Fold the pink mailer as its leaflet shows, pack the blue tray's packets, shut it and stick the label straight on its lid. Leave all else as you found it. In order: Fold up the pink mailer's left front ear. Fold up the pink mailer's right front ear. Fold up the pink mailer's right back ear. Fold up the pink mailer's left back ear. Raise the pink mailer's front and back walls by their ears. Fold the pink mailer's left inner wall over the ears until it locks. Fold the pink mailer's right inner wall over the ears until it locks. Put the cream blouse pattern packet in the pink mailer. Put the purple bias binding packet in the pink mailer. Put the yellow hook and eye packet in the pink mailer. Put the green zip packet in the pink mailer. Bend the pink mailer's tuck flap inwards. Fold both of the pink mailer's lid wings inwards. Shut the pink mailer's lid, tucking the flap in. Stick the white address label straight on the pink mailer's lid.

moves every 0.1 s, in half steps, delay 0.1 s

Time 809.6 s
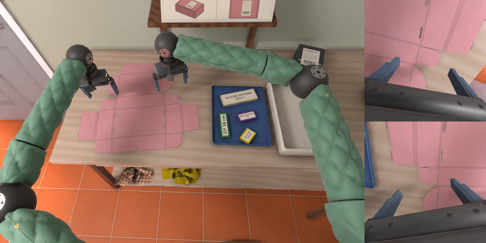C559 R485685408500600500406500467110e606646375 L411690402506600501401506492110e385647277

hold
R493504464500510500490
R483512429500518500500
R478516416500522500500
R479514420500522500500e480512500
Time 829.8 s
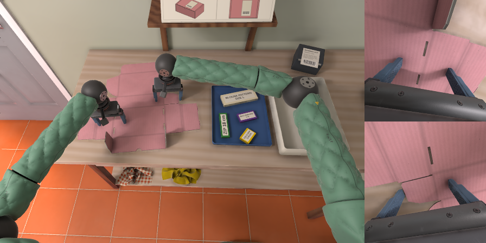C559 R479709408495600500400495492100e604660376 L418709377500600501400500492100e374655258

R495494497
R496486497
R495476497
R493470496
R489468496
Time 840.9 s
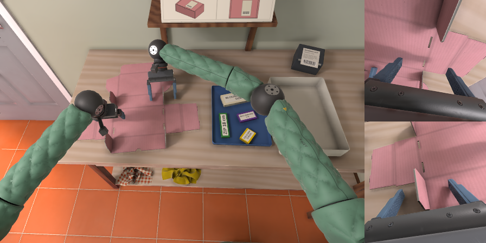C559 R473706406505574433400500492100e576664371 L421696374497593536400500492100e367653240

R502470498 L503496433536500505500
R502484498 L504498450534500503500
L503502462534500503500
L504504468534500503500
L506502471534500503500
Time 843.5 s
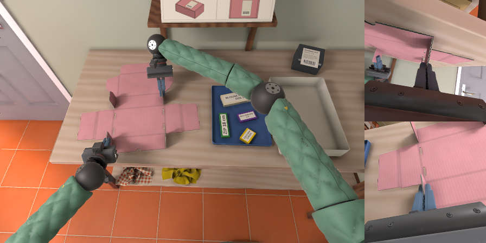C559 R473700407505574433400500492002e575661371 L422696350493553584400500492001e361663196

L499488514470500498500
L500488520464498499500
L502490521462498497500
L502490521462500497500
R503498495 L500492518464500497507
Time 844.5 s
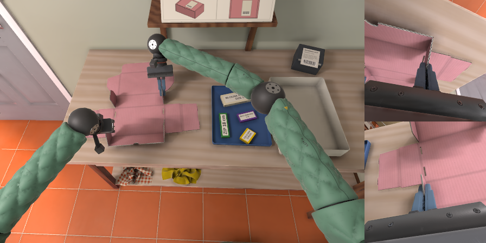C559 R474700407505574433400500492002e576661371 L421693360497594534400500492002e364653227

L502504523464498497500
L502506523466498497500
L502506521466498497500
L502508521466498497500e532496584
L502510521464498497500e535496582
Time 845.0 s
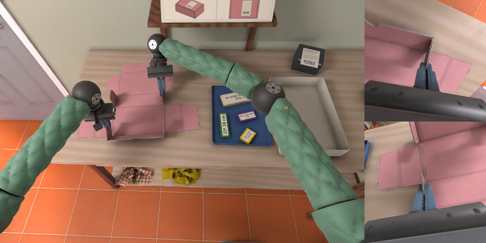C559 R474700407505574433400500492002e576661371 L420694365500600499400500493002e370649248

L502512519466498497500e537500581
R501498494502498500500 L502514519466498497500e540506584
R502496488516498503500 L501516516466498497500e543490580
R501494484532498504500 L501518516466498497500e548468577
R504492482536498505507e531470506 L504520513465498499500e554462578
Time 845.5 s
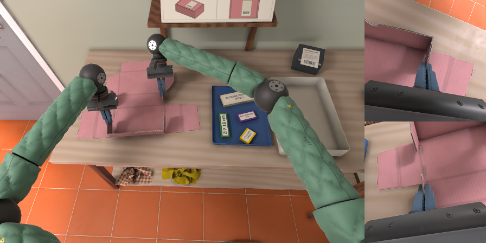C559 R474700406505580440400500493002e578660372 L420697370504593464400501492002e379646267

R504492482536498503500 L502520511467498500500e555470574
R502494482538498503500 L500520508480498500500e542482555
R501494484538498503500 L499518504498498502500e521490527
R502494482538498504500 L500514500518500502500e499486494
R502496482538498504500 L502510500532500502500e483490472
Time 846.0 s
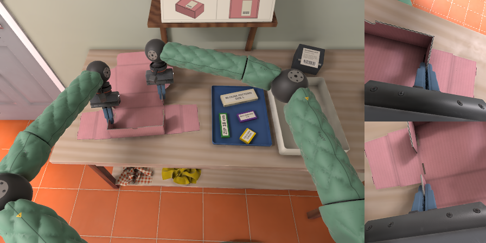C559 R474699402502596471400500492003e591649374 L420702373505585448400500491003e389636279

R503496484538498504500 L502510500538498504500e475498462
R503498484538498504500 L502510502540498504507
R503500486540498504500 L501510504540498504500
R503502486540498504500 L503508505540500504500e470528457
R503504486538498503500 L504508503536500503500
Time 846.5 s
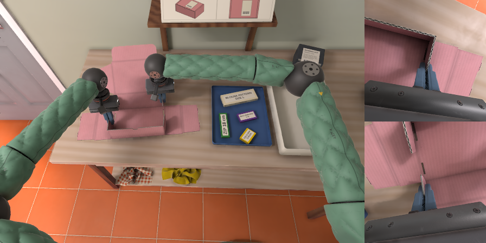C559 R474699398499599511400500492002e601639374 L420703374501598482400500492003e379634263

R503506486538500503500 L502506502530500502500
R503508486538500503500 L502506502522498502500
R505510487536500503500 L502504502516498501500
R505512487536500503500e486490497
R504514489536500501500e482488496 L502504500
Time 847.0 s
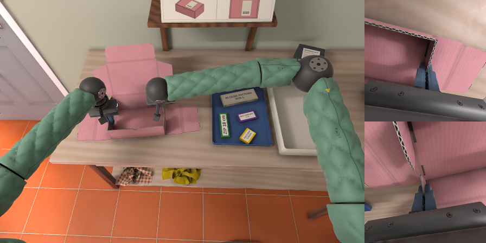C559 R475700394495588546400499492002e602632373 L420703374500600499400500491003e375636256

R504516491535500501500e478496498
R504518491534500503500e478500498
R504520491534500503500
R504520493532500502500
R503520496518500502500
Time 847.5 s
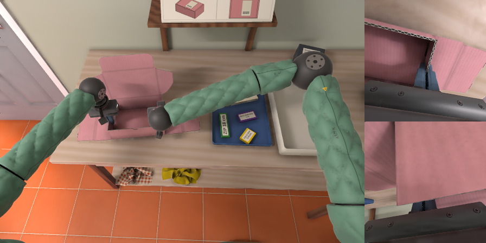C559 R475702391493569572400500491003e599628372 L420703374500600499400500491002e375636256

R504522501
hold
hold
hold
L503488496502500500540
L501472494502500500540
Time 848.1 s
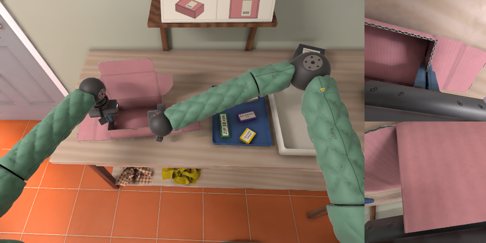C559 R475703391493566575400500491002e597629372 L420703374500600499400500491002e375636256

R504520503502502498500 L502466498502500500540
L499472504500500500540
L492458511500500500521e509486514
L481438515e510480512
L461444511e505488505
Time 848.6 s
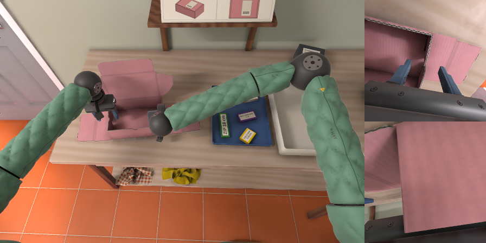C559 R475703391493566574400500490002e597629372 L418693375500600500400500491062e376633256

L440470502e498502498
L429494498e493512493
L427512498500500498500e491522492
L434534495501500494500e491528494
L444550495500500492500
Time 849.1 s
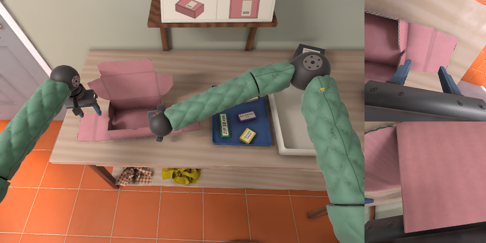C559 R475703391493567574400500490002e597629372 L401690376502600500400502491062e374633252

L452550497501500494500
L460544494501500494500
L472530497
L482518496500500498500
L494506499
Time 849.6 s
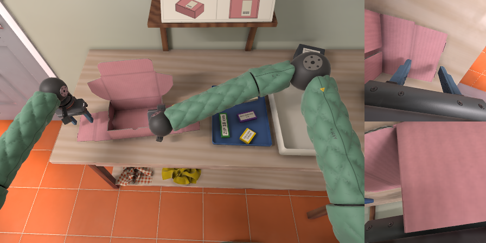C559 R475703391493567574400500490002e598629372 L389703375508600501401508491062e371641249

hold
hold
hold
R504522503500502500505 L501512494
R504522501498502500500 L500526490
L502526492e501512506
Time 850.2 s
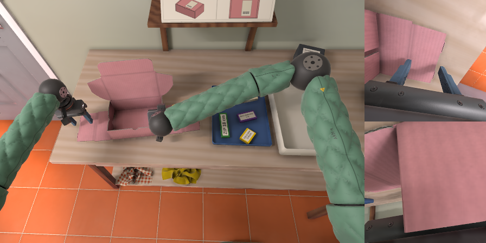C559 R475703391493567574400500491002e597629372 L389704374508600501401508491062e371641248

L503518496e504506513
R506522501499502504500 L504506499500500498500
R506522501499502506500 L506500499501500494500
L510496500502500492500
L514494501500500492500
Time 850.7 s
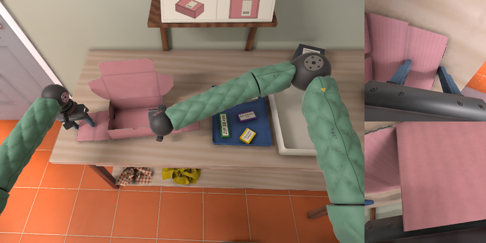C559 R475703391491567573400497491002e599630372 L389709374510599501401510491062e370643247

L514486501500500492500
L510476500502500492500
L514464501502500488500
L518460502502500482500
L522464502502500478500
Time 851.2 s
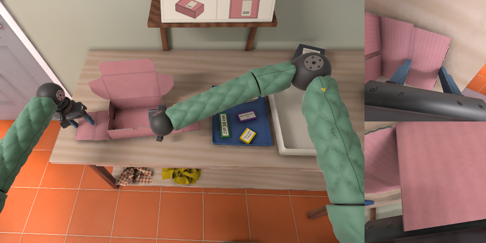C559 R475703391492567573400498491002e599630372 L391705373517598502402517491063e370643246

R502522502500500500500 L524470503504500472500
R502522502500500498500e484512501 L526474503502500468500e502516511
L526478501502500468500
R502522502500502498500 L526476501504500470500
L528478502503500474500
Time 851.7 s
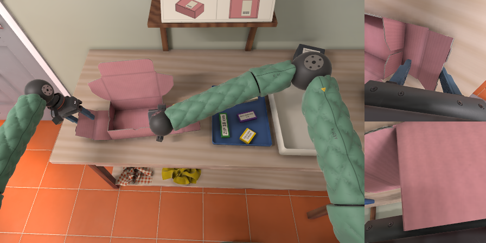C559 R475703391493568573400499491002e598628371 L396697374541591504409541492062e370645245

L526494503502500482500
L524516503500500488500
L522530500
L522532500
L520504500502500502500
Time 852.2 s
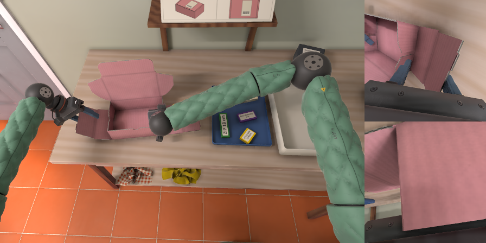C559 R475703391493568573400500491002e598628371 L402699375554584505416554492062e369650245

L520476500500500508500e507482518
L526460501498500518500
L534456503497500524500
L540456504498500530500
L548458503497500536500
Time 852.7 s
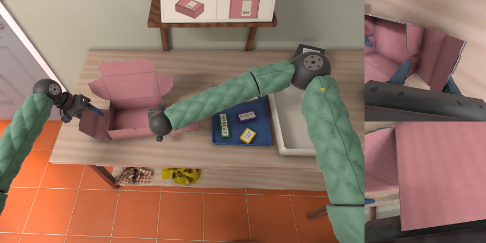C559 R475703391493568573400500491002e597628371 L407694375544590504411544492062e370645247

L554464505497502538500
L558472505497500536500e528450544
L562480504497500534500
L562488504496500530500
L562498504500500522500
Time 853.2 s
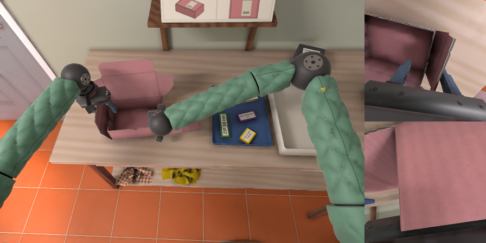C559 R475703391493568573400500491002e597628371 L423686376509600501401509491062e378630258

L558510505505500515500
L547524507515500509500e509502518
L537536509525500507500
L522544513531500508500
L512548513531502508500
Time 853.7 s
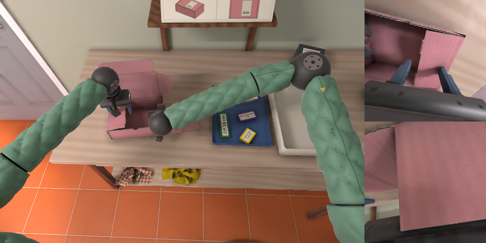C559 R475703391494568573400500491002e597628371 L435691378497599511400498491062e379628260

L506550511525504505500
L498538510520502504500
L497518504512500500500
hold
hold
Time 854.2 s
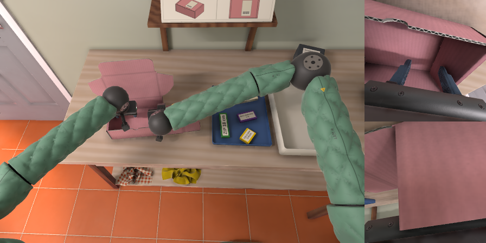C559 R475703391494568573400500492002e597628371 L436700381490594531401492491062e376633257

L500500500
L498502500502500500460
L491510502507500504460e498502498
L483520505513502509460e495512495
L475522505513502509460e493516493
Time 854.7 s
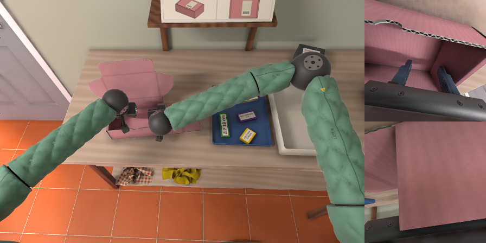C559 R475703391494568573400500492002e597628371 L434701381488593535401491491047e376633256

L471522504509500508464
L469512502506500509500
L470504498502500511500
L468498496501500506500
L466494497504500503500
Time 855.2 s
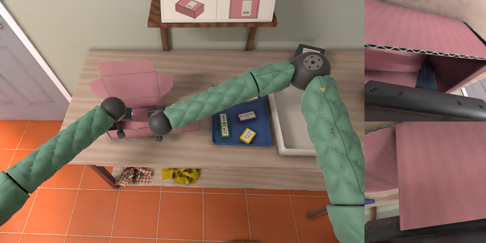C559 R474703390493568573400499491002e597628371 L426705382481589541402483491000e374636252

L464496497508502502500
L466498495511502504500
R511522506 L478498496507500504500
hold
hold
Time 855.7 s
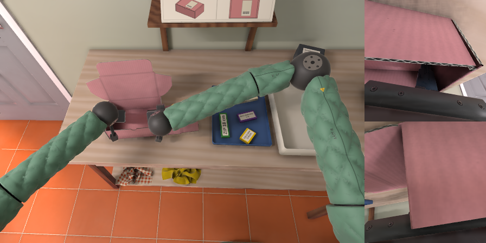C559 R474703390492568573401499490002e597629371 L421705381482586547402484492000e371638247

hold
L490498498
L486500497502500502500
L486502497512500502500
L488508498522502504500e489516475
L488522498518502504500
L489538496508500502500
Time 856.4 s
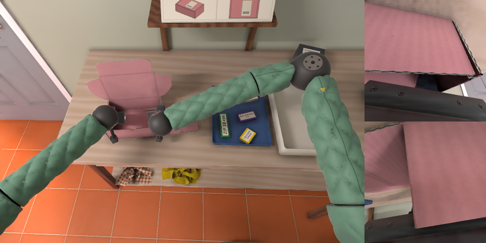C559 R474703390491568573401499489002e597629371 L421705382481581556402483492000e369640243

L486538497
hold
L488532498502498500500
L488528498
L496510499500498498500
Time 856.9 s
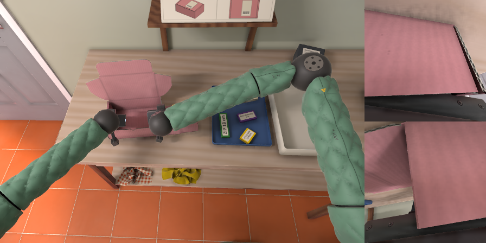C559 R474703390491568573401499489002e597629372 L421707381481581556402482492000e370640243

L506492501496496497500
L524484505491496494500
L538480505487496493500
L538482502489496496500e517484538
L526486501493498496500e513486527
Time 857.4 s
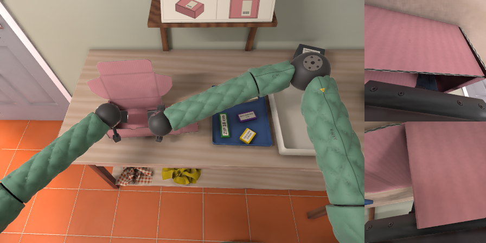C559 R474703390492568573400499490002e597629371 L425705382483586548402485492000e372638248

L512492500495500497500
hold
L502498498
hold
hold
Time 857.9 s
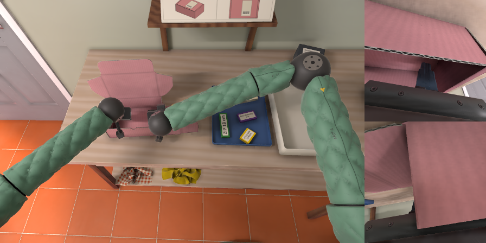C559 R474703390493568573400499491002e597629371 L428704382484588544401486491000e373635251

hold
hold
L502500500
hold
hold
hold
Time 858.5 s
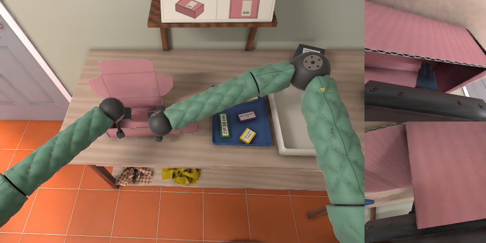C559 R474703390493568573400499491002e597629372 L428704382484588544401486492000e373635251

R506504509502500498540 L508476500500500500540
R506490509500502498540 L515454499498500500500
R506486499492504498540 L507444495487500495500
R507488485486506499540 L494442491475500491500
R507490477482506498521e496508501 L484446487469500490500e515476525
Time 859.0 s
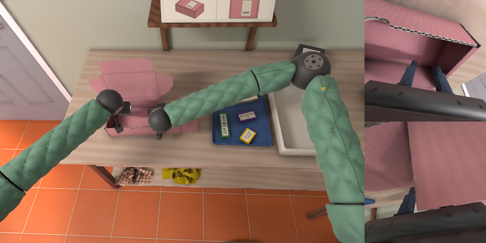C559 R475702391495572570400500492042e598628372 L429696382486592537401488492040e374633251

R505494474478506498500e496510501 L478454486470502488500e514480523
R502500470472504498500e497518504 L462476484474502485500
R494508466467500500500 L447500481476502485500
R468508475467500500500 L460534484480502490500
R445500489470500498500 L485562491480500496500
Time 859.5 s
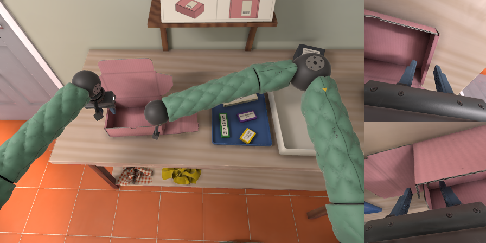C559 R474703383498587550400500495062e599630372 L419690378499599514400500496040e375630252

R454494495468500498500 L496578497482500500500e513528545
R480486496465500499500 L501576496484500501500e514526544
R521458496467500500500 L505552497490500500500e510522531
R552436496473500501500 L505522497
R570432498475500501500e558498505 L503504496
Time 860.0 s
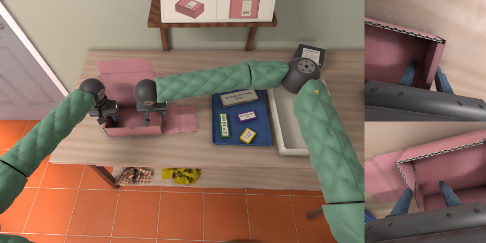C559 R469697382499598522400500496062e595636373 L418708377500600500400500496040e376635258

R578446495476500499500e562500504
R584474498476500497500
R589498501478500498500
R583528502487500504500
R573550500496500507500
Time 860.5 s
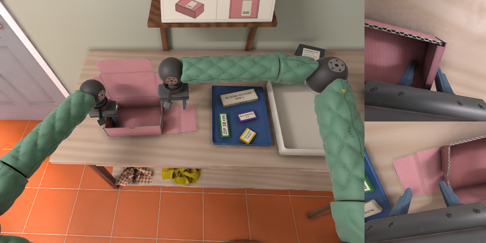C559 R491689382499600501400499495062e616636374 L417708377500600500400500496040e376636258

R563554500500500508500e567542499
R551550500498500508500e551538498
R536536501499500506500
R522524500
R511510498
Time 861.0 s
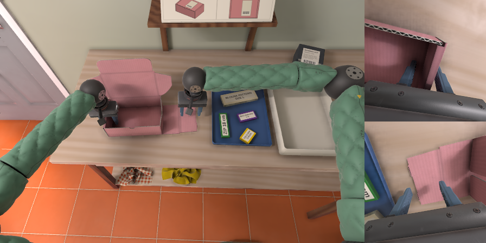C559 R505702382492600500400492495062e635646373 L417708377500600500400500496040e376636258

hold
hold
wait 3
L502494498
hold
hold
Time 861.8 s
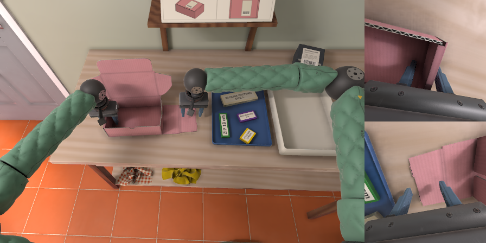C559 R506703382493600500400493495062e636646373 L418708377500600500400500496040e376636258

hold
R498512500 L502496500500500500466
R494526501500502502500 L499496504
R494526499
R498518500
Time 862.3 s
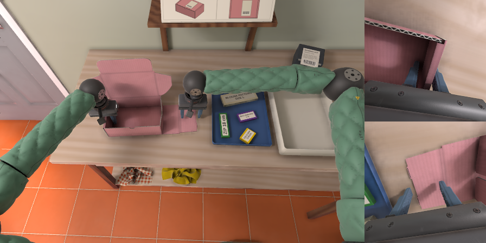C559 R504707382492600499400492496062e635648373 L417708378500600500400500496016e376636258

R500508498502500502500 L502496498500500498500
R498498498501500506500 L500496498501500494500
R495496497500500508500 L500496498501500494500
R490494498500500508500
R492486498498500508500
